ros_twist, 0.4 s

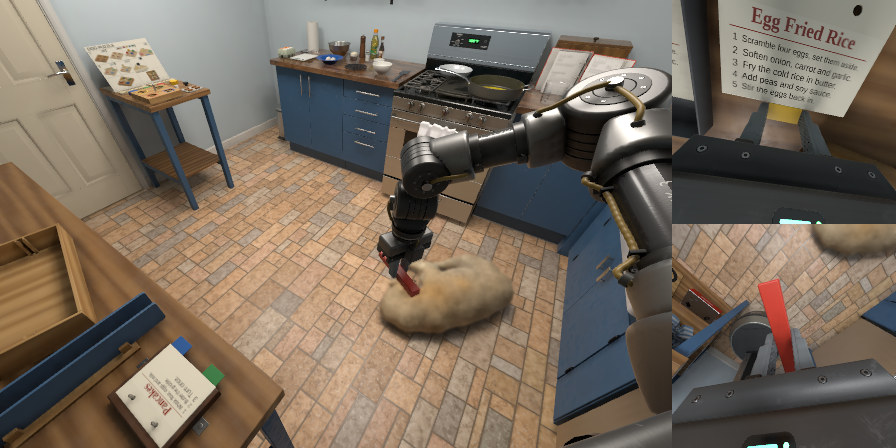R 510 -260 124, 0 0 -100, 21 -98 0, 21. L 318 831 34, 0 0 -100, 74 67 0, 43. Base. Camera 132 -18 658, 72 -17 -67, -23 -97 0

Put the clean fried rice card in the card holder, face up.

right_twist: {linear: {x: 0.000, y: 0.000, z: 0.000}, angular: {x: 0.00, y: 0.00, z: 0.00}}
right_gripper: {position: 0.000}
left_twist: {linear: {x: 0.013, y: -0.072, z: 0.159}, angular: {x: 0.00, y: 0.00, z: 0.00}}
left_gripper: {position: 0.033}
cmd_vel: {linear: {x: 0.000, y: 0.000}, angular: {z: 0.000}}
